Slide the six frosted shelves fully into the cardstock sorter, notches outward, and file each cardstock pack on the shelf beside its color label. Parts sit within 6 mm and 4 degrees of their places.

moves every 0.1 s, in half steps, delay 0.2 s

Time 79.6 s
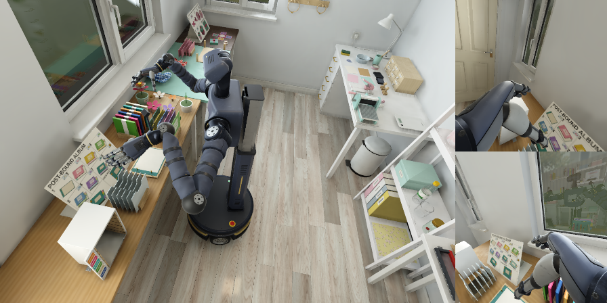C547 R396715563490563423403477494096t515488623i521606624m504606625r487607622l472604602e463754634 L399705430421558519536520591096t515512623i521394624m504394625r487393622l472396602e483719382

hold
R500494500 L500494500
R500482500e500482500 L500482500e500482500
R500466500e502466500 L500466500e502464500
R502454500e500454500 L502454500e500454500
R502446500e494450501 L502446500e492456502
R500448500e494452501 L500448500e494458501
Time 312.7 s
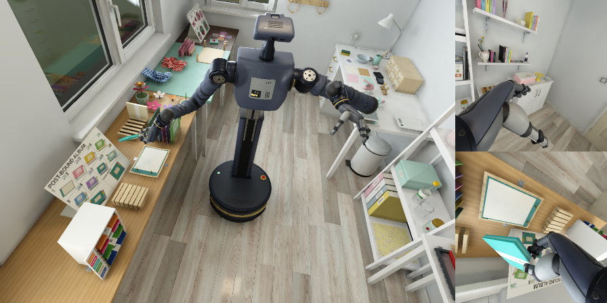C547 R401759504406528520514585449010t516535624i524561625m507559625r490542556l478542551e467747573 L633670436472558423414520547096t515512623i521394624m504394625r487393622l472396602e690686512

R576538430522482518500
R576538430522482518500e520520453
R577538432520482519500
R579538434520482519500
R579538436520482519500
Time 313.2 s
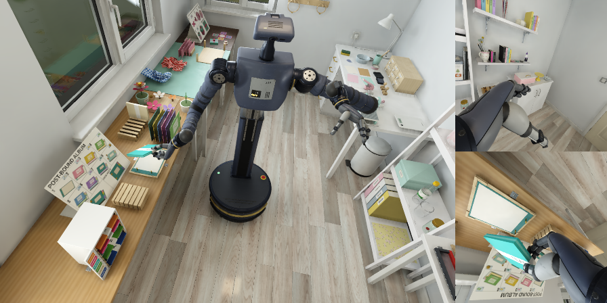C547 R419768486401510508507594467010t516535624i524561625m507559625r490542556l478542551e470750565 L633670436472558423414520547096t515512623i521394624m504394625r487393622l472396602e690686512

R579538436520482519500
R579536436520482521500
R579536434520482521500
R579534434518482521500
R579530436518480521500
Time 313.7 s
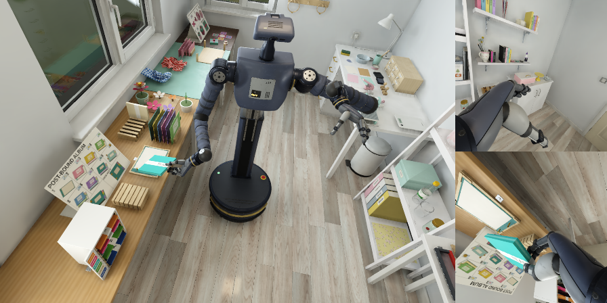C547 R441777468401492492493599486010t516535624i524561625m507559625r490542556l478542551e477754550 L633670436472558423414520547096t515512623i521394624m504394625r487393622l472396602e690686512

R574526439518480521500
R566520442516482521500
R550512454511486516500
R534506467508490511500
R517502482505494507500
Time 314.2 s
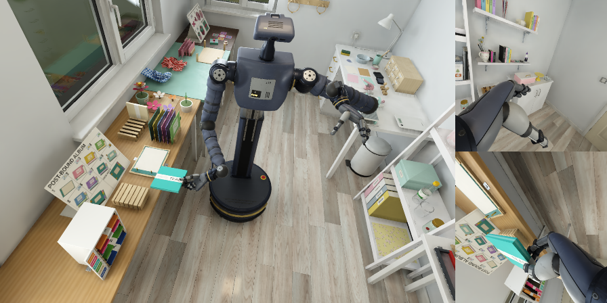C547 R461784449407475473474597499010t516535624i524561625m507559625r490542556l478542551e489755531 L633671436472558423414520547096t515512623i521394624m504394625r487393622l472396602e690686512

hold
hold
hold
hold
hold
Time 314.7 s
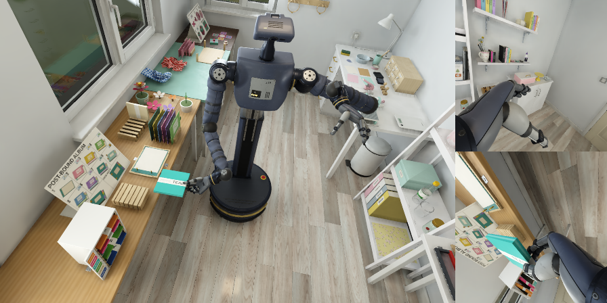C547 R464784447409473470472596501010t516535624i524561625m507559625r490542556l478542551e491754529 L633670436472558423414520547096t515512623i521394624m504394625r487393622l472396602e690686512

B502500500
B510500500
B520500499
B531500498
B541500497
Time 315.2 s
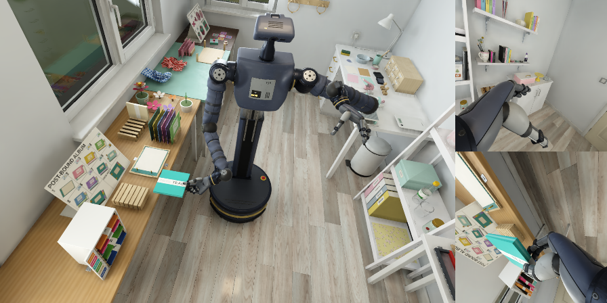C547 R463784445409473470472596500010t516535624i524561625m507559625r490542556l478542551e491754527 L633670434472557423414520547096t515512623i521394624m504394625r487393622l472396602e690686511

B550500497
B556500497
Rt499518494m499492497r500501500 B562500497
B566500496
B568500496
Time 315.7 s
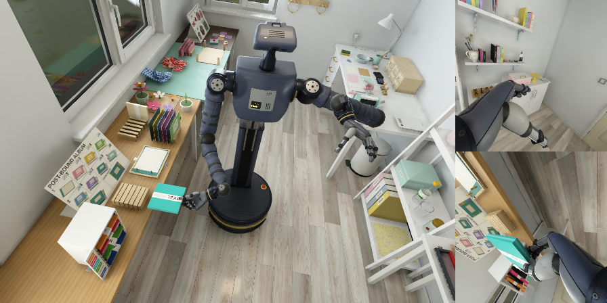C547 R461784420408473470472596501010t516535624i524561625m507559625r490542556l478542551e489754505 L630670408471558424414520547096t515512623i521394624m504394625r487393622l472396602e688686487

B567500496
B566500497
B563500497
B557500497
B550500497
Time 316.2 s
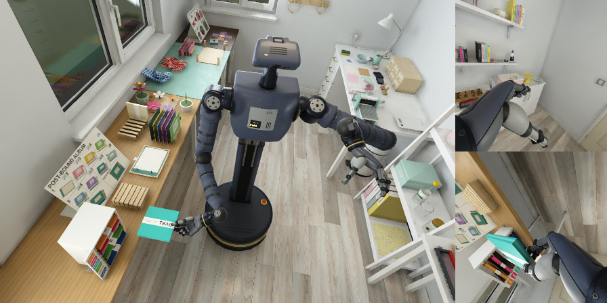C547 R456785382408473472472596502010t516535625i524561625m507559625r490543556l478542551e485754463 L625671367470558424415520549096t515512623i521394624m504394625r487393622l472396602e684686443

B542500498
B533500498
B522500499
B511500499
hold
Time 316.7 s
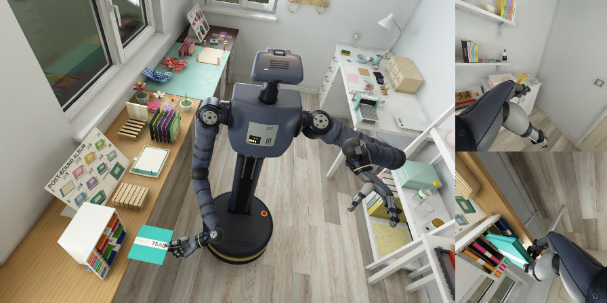C547 R453785362408474472472596502010t516535625i524561625m507559625r490543556l478542551e483754445 L622671346470558424415520549096t515512623i521394624m504394625r487393622l472396602e682686424

hold
hold
hold
hold
hold
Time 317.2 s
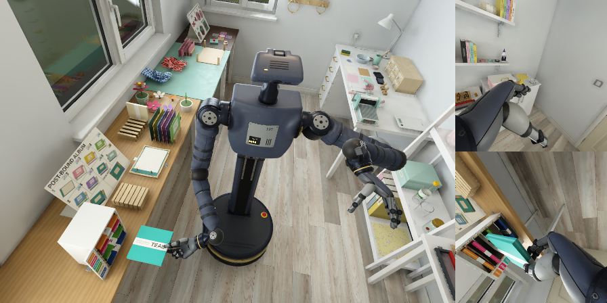C547 R453784362408473473472596502010t516535625i524561625m507559625r490543556l478542551e483754443 L622670346469558424415520549096t515512623i521394624m504394625r487393622l472396602e682686420

hold
R496498503
R482498501
R466496503502500502500
R454496503
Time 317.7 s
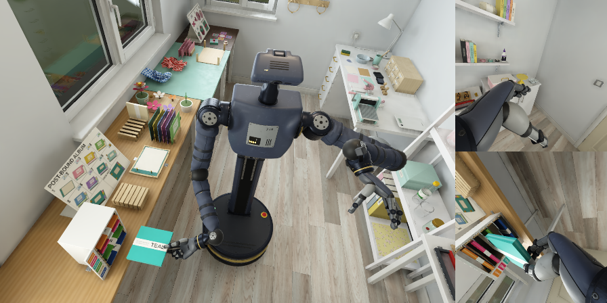C547 R452784362408473472472596502010t516535625i524561625m507559625r490543556l478542551e482754443 L622670346470558424415520549096t515512623i521394624m504394625r487393622l472396602e682686421

R446494504502500502500
R444494505502500502500
R446494506502500502500
R450494504502500500500
R454496503502500500500
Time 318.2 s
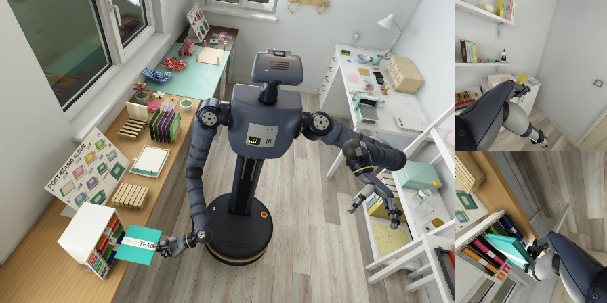C547 R439784363408474472471596504010t516535625i524561625m507559625r490543556l478542551e475754445 L622670346470558424415520549096t515512623i521394624m504394625r487393622l472396602e682686421

R466496503502502502500t498518493i498490496m499493497
R480498504
R490498502
R492498502
hold
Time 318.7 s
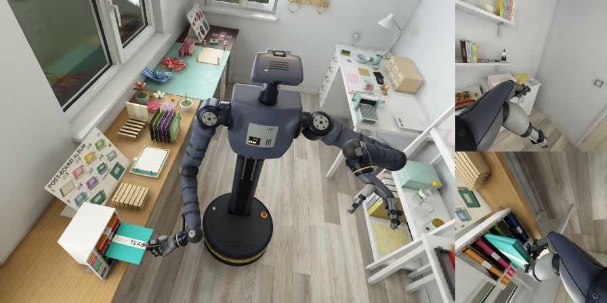C547 R430783363407474472472596505010t514534625i524560625m506559625r490543556l478542551e470752446 L622670346470558424415520549096t515512623i521394624m504394625r487393622l472396602e682686421

hold
hold
R498498502
R495498505496498503500
R491498506494496503500
R489498506
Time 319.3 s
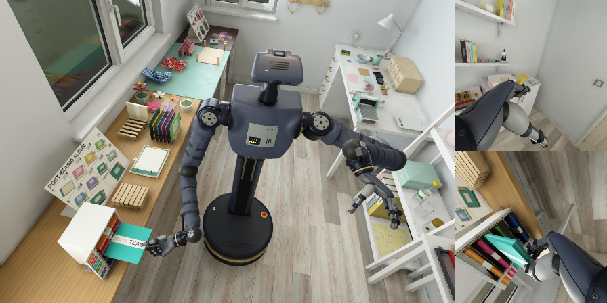C547 R429783364407474472472596505010t514534625i524560625m506559625r490543556l478542551e469752446 L622670346470558424415520549096t515512623i521394624m504394625r487393622l472396602e682686421

R489498504498498500500t501519493
R488498502
R488498502498500502500
R488498502
R488498502
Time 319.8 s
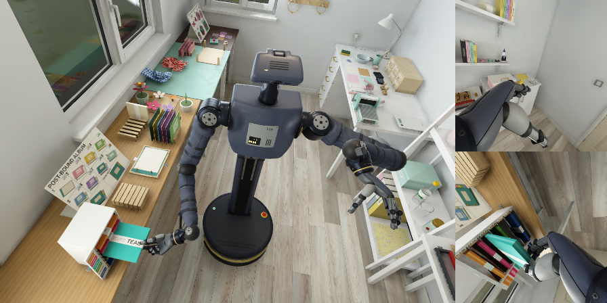C547 R426783365408473471471596502010t515534625i524560625m506559625r490543556l478542551e467752449 L622670346470558424415520549096t515512623i521394624m504394625r487393622l472396602e682686421

R488498502
hold
R496500503
hold
hold
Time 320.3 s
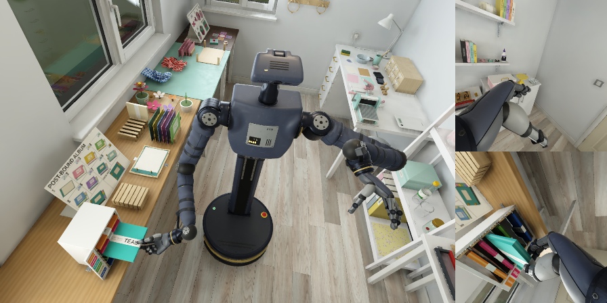C547 R423783365408472471471596501010t515534625i524560625m506559625r490543556l478542551e466752449 L622670346470558424415520549096t515512623i521394624m504394625r487393622l472396602e682686421

R500498500
R488498502
R471500506
R453502509
R445504511
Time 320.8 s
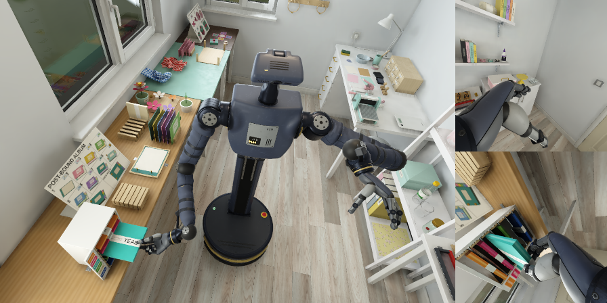C547 R422783365408472471471596501010t515534625i524560625m506559625r490543556l478542551e465751450 L622671346470558424415520549096t515512623i521394624m504394625r487393622l472396602e682686421

R439504512
R439504512502500500500
R443502511
R447502510
R457502508
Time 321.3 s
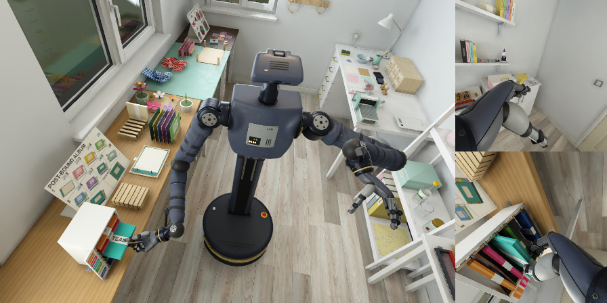C547 R408784368408472471471596502010t515534625i524560625m506559625r490543556l478542551e458749452 L622670346470558424415520549096t515512623i521394624m504394625r487393622l472396602e682686421

R471500506
R484500503
hold
hold
hold
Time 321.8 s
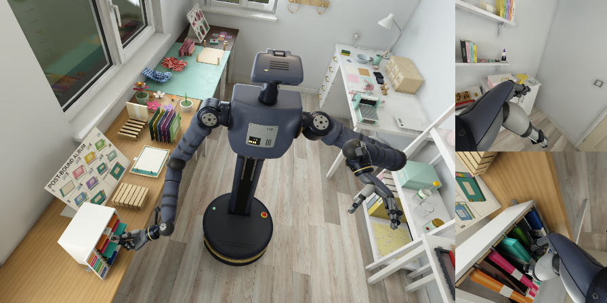C547 R398785370408473471471596502010t515534625i524560625m506559625r490543556l478542551e454747453 L622670346470558424415520549096t515512623i521394624m504394625r487393622l472396602e682686421

Rt500515495i499493498m500495498
Rt500505499i500498500m500498500
Rt500499500i500501500m500501500
Rt500498500i500502500m500502500
Rt500497500i500503500m500504500
Rt500497500i500503500
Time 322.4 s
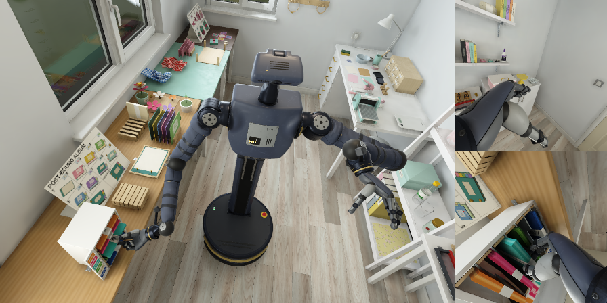C547 R398785370408473471471596502013t515532625i524561625m506559625r490543556l478542551e454747453 L622671346470558424415520549096t515512623i521394624m504394625r487393622l472396602e682686421

hold
Rt500498500m500501500r500499501l500499501
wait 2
R504502499i500502500r500500501
R522502498
R539498492i500501500m500501500r500500501l500500501
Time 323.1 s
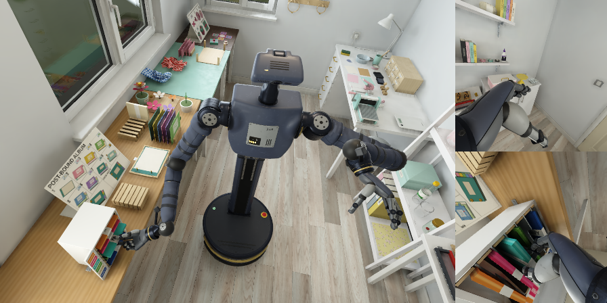C547 R398784370408472471471596502020t515529625i524563625m506563625r490542557l478541552e454747453 L622670346470558424415520549096t515512623i521394624m504394625r487393622l472396602e682686421

R545492489i500499501r500498503l501498502
R536486487r500497504l501499505
R516480489t500500499i500499500r500499506l500500504
R495480493l500500503
R473486499r500501503l500500502
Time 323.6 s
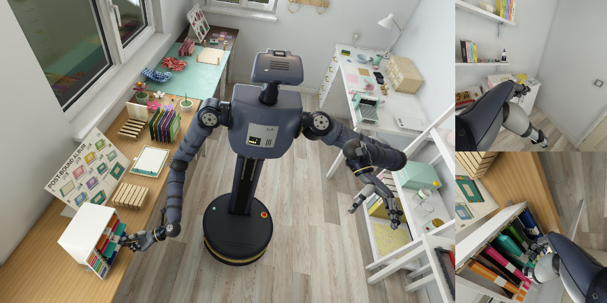C547 R406783368408473471471596502021t515529625i524565626m506564625r491540560l479539554e457748452 L622671346470558424415520549096t515512623i521394624m504394625r487393622l472396602e682686421

R464496505r500500502
R467500506l500500502
R474500505
R486500503
Ri500501501
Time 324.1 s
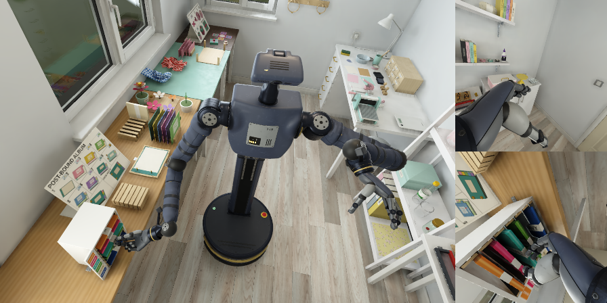C547 R401780368408472471471596502020t515529624i524564625m506564625r491540565l478539558e455747452 L622670346470558424415520549096t515512623i521394624m504394625r487393622l472396602e682686421

hold
hold
R516498497i501503501
R537498493
R559500489i500501500
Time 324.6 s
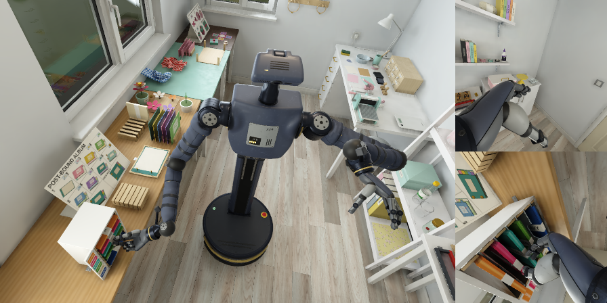C547 R400780368408472471471596502020t515529624i523563625m506564625r491540566l478539559e454746452 L623671346470558424415520549096t515512623i521394624m504394625r487393622l472396602e682686421

R571500488l501500501
R575500488i500499499
R573498486
R561500488
R543500492
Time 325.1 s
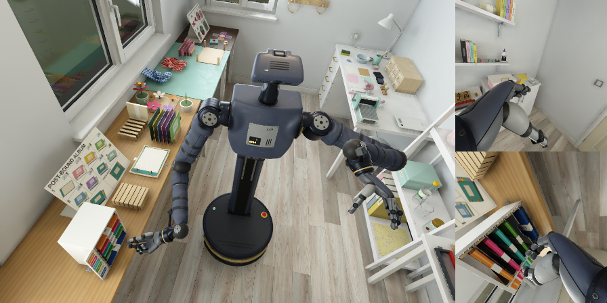C547 R416780365408473471471596502021t515529624i524564625m506564625r491540566l479539560e461750450 L622671346470558424415520549096t515512623i521394624m504394625r487393622l472396602e682686421

R522500496
hold
hold
hold
hold
hold
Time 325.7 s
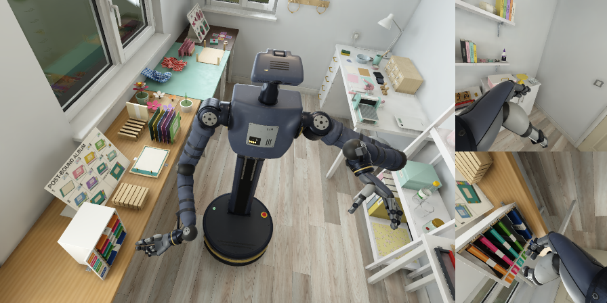C547 R424780363408472471471596502021t515529624i524564625m506564625r491540566l479539560e466751448 L622670346470558424415520549096t515512623i521394624m504394625r487393622l472396602e682686421

R498500502
hold
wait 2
B498500500
B491500500
B480500501
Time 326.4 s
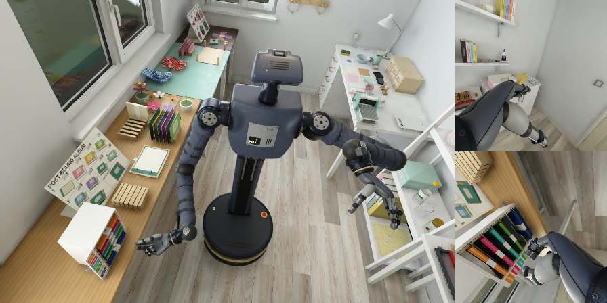C547 R424780364408472471471596502021t515529624i524564625m506564625r491540566l479539560e465751448 L622670346470558424415520549096t515512623i521394624m504394625r487393622l472396602e682686421

B469500502
B460500503
B451500503
B444500504
B439500504
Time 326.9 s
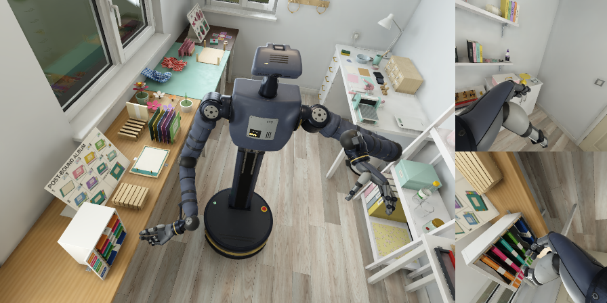C547 R426780380408472471471596502021t515529624i524564625m506564625r491540566l479539560e467751465 L625671364470558424415520549096t515512623i521394624m504394625r487393622l472396602e684686439

B435500505
B432500505
B432499505
B433499504
B436500503
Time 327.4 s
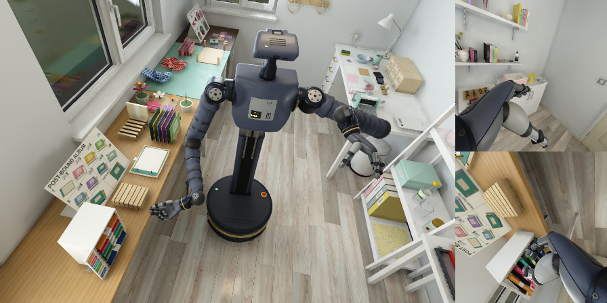C547 R431780413409472469470596502021t515529624i524564625m506564625r491540566l479539560e471751499 L630670400471558424414520547096t515512623i521394624m504394625r487393622l472396602e688686476

B441500501
B447500503
B454500503
B463500503
B473500502
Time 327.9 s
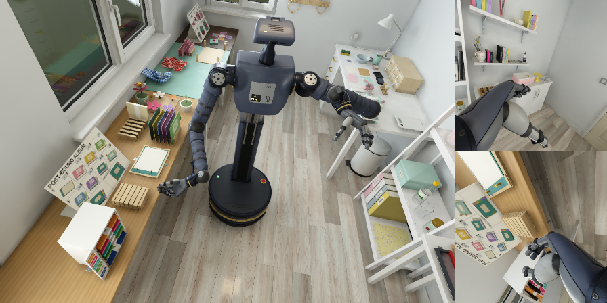C547 R434780441409472468471596501021t515529624i524564625m506564625r491540566l479539560e473751524 L633670429472558423414520546096t515512623i521394624m504394625r487393622l472396602e690686503

B484500501
hold
hold
hold
hold
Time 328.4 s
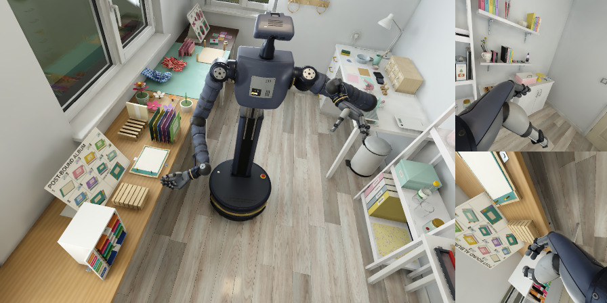C547 R436780450410472468470596501021t515529624i524564625m506564625r491540566l479539560e474751536 L635670440472558423414520546096t515512623i521394624m504394625r487393622l472396602e691686516

hold
hold
hold
hold
R492490512495504497500
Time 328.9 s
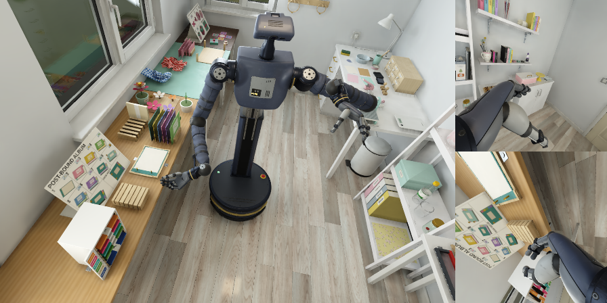C547 R436780450409472468470596501021t515529624i524564625m506564625r491540566l479539560e474751536 L634670439472558423414520546096t515512623i521394624m504394625r487393622l472396602e691686516

R483476530491510494500
R471462548486516489500
R461456562483520485500
R455452572479524484500
R452452577479526484500
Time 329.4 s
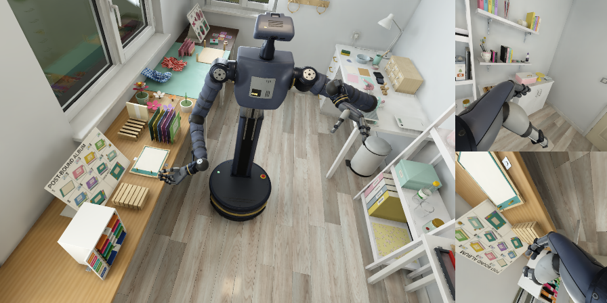C547 R430773459405478480478597495021t515529624i524564625m506564625r491540566l479539560e470751543 L634670439472558423414520546096t515512623i521394624m504394625r487393622l472396602e691686516

R450454581476526482500
R451456583476524482500
R449456585476524482500
R447458586478524482500
R448462588478524482500
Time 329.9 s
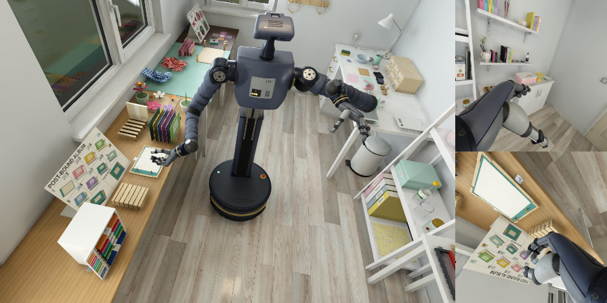C547 R418763480400491503491597479021t515529624i524564625m506564625r491540566l479539560e465749556 L634670439472558423414520546096t515512623i521394624m504394625r487393622l472396602e691686516

R448466588476524482500
R448470589476524482500e512494553
R449474593476524482500
R451478595476524482500
R451480595476524482500
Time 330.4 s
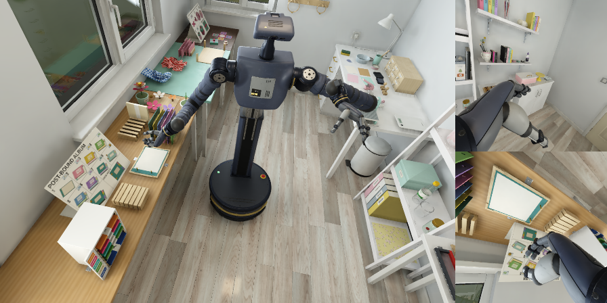C547 R404754505404512524501591459021t515529624i524564625m506564625r491540566l479539560e464746572 L634670439472558423414520546096t515512623i521394624m504394625r487393622l472396602e691686516

R449484595474524483500
R449488595474522483500
R451494597474522483500e519500525
R454498599474522483500e518502517
R456502598474522483500e511498516
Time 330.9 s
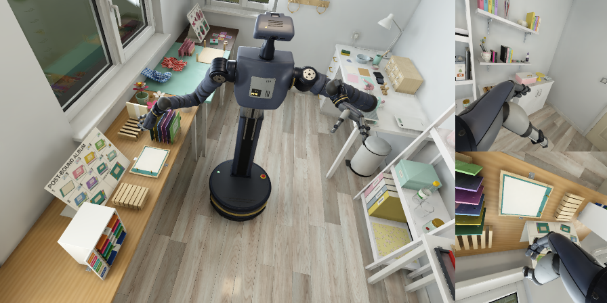C547 R390751534416538539505576436021t515529624i524564625m506564625r491540566l479539560e470745584 L634670439472558423414520546096t515512623i521394624m504394625r487393622l472396602e691686516

R456504598474522483500e505494513
R456510600475524485500e500494510
R458514600475524485500e496492509
R460518599475522485500e489490508
R460520597475522485500e485488509
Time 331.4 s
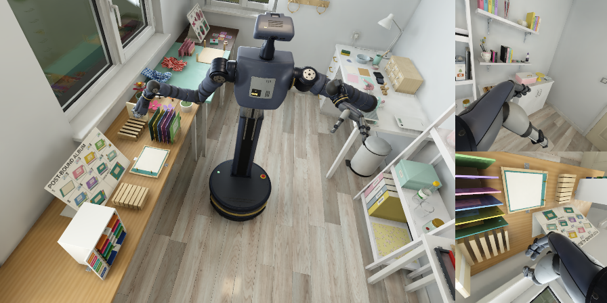C547 R380753558431558543501560420021t515529624i524564625m506564625r491540566l479539560e471744588 L634670439472558423414520546096t515512623i521394624m504394625r487393622l472396602e691686516

R462524597475524485500e479486508
R462528597475524485500e475482509
R464532597475522486500e471478510
R467534594477522486500e469474510
R475534580479520488500
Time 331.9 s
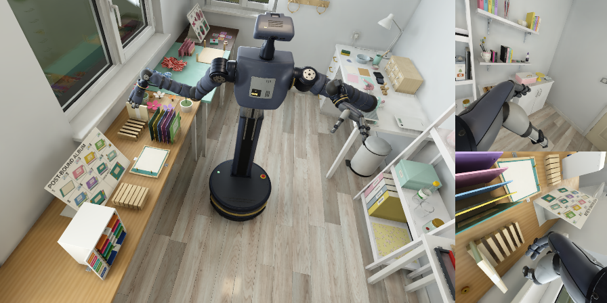C547 R370761584450578538490539408021t515529624i524564625m506564625r491540566l479539560e467740590 L634670439472558423414520546096t515512623i521394624m504394625r487393622l472396602e691686516

R480532563484516491500
R486526543489512494500
R491518528493508495500
R494512513
R499508506500502500500
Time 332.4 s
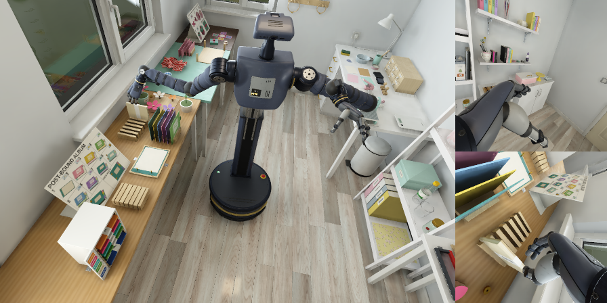C547 R365769601463587531479525405021t515529624i524564625m506564625r491540566l479539560e459734592 L634670439472558423414520546096t515512623i521394624m504394625r487393622l472396602e691686516

R500504502
hold
hold
R500500500
hold
R502500500
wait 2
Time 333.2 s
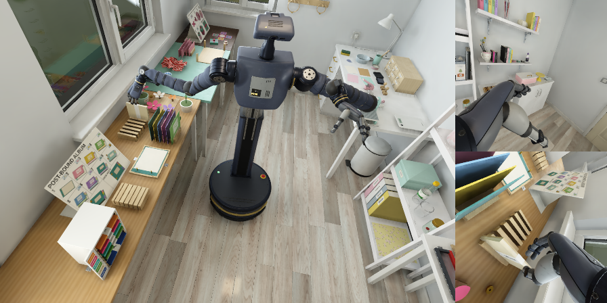C547 R364771603464588531478524406021t515529624i524564625m506564625r491540566l479539560e458733593 L634670439472558423414520546096t515512623i521394624m504394625r487393622l472396602e691686516

hold
R502512502
R505526503498500500500
R504536501
R500536500
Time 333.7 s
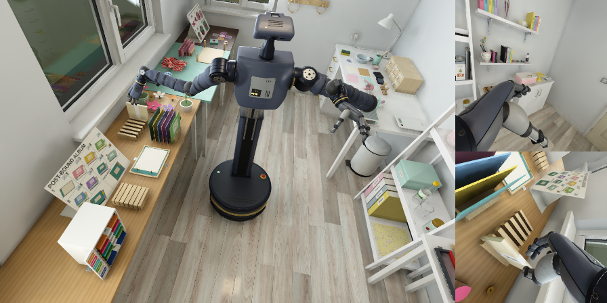C547 R365773603464588531478524406021t515529624i524564625m506564625r491540566l479539560e459733593 L634670439472558423414520546096t515512623i521394624m504394625r487393622l472396602e691686516

R500532500
R500526500
R500516500
hold
hold
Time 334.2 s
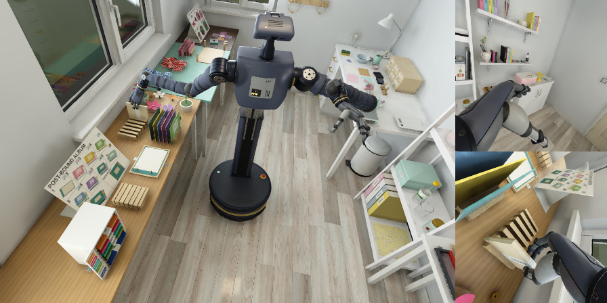C547 R365781603464588531478524405021t515529624i524564625m506564625r491540566l479539560e459735591 L634670439472558423414520546096t515512623i521394624m504394625r487393622l472396602e691686516

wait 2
Rt500504500i500496500m500495500
hold
Ri500496500m500495500
Rt500503500i500495500m500495500
Rt500499500i499500500m500495500
Rt500502499i499499499m500499499
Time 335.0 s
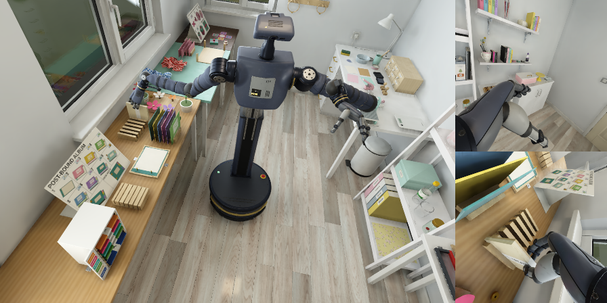C547 R365781603464588531478524405014t515532624i524561625m506559626r491540566l479539560e459735591 L634670439472558423414520546096t515512623i521394624m504394625r487393622l472396602e691686516

Rt501510497i499497498m500497497r499501499l500500498
Rt502518494i499493497m500494496r500500497
Rt502518494i499492497m499492496l500500497
Rr500500497
Rr500500497l501500498
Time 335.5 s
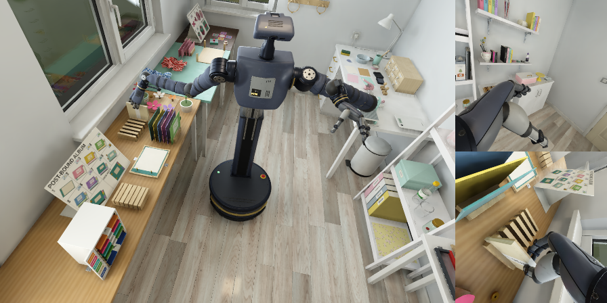C547 R365781603464588531478524405011t515533624i524560625m507558625r490540565l479539558e459735591 L634670439472558423414520546096t515512623i521394624m504394625r487393622l472396602e691686516

Rr500500497l501501498
R500490500r500500497l501501498
R500476500r500500497l500500498
R500458500t501516495l500500498
R500446502500500500500r500501498l500500498
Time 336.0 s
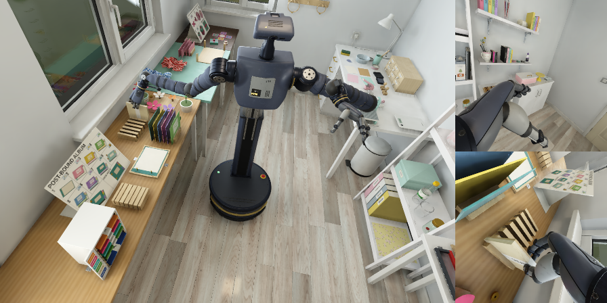C547 R365780603464588530478523405010t515534623i524559624m506558625r491540560l479540555e459735591 L634670439472558423414520546096t515512623i521394624m504394625r487393622l472396602e691686516

R502444500e493492505
R502454500
R500472500i498492498r499501499l500501499
hold
hold
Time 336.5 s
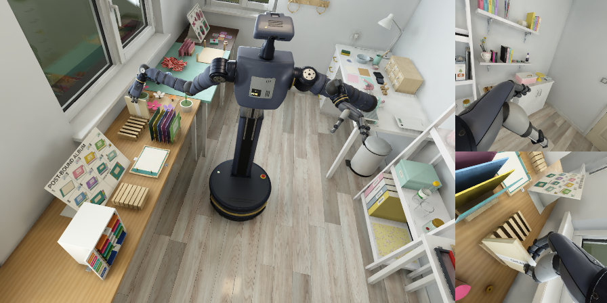C547 R365768603463588530478523405010t515534624i524559624m506558625r491541557l479540552e459733593 L634670439472558423414520546096t515512623i521394624m504394625r487393622l472396602e691686516

Rt501515495i499491497r500501499l500501499
R502498500
R502490489502498502500
R501476473505494503500
R501462451508488509500
